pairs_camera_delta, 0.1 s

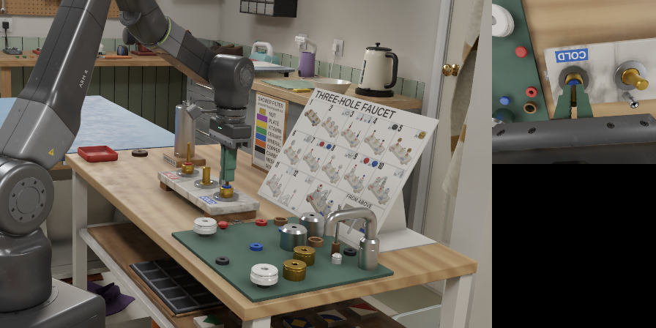R -40 24 1517, -6 97 25, -49 -25 84, 7. Base. Camera 495, 6 -97 -25

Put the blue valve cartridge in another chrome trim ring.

position x=+0 y=-1 z=-1 rotation rx=-0.5 ry=-0.1 rz=+0.2 grip=+14 | base forward=+0 left=+0 turn_left=+0.0
